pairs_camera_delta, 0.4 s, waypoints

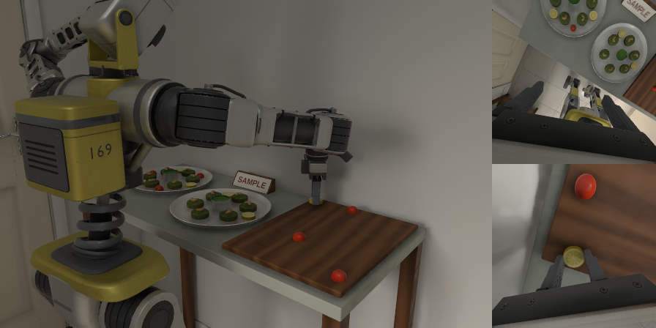R 206 100 1215, 0 96 27, -10 27 -96, 38. L -338 -167 1086, 6 92 40, 92 10 -37, 110. Base. Camera 462, 0 -96 -27

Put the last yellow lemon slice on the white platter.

R: position x=+0 y=-26 z=-7 grip=-1 | L: position x=+0 y=+0 z=+0
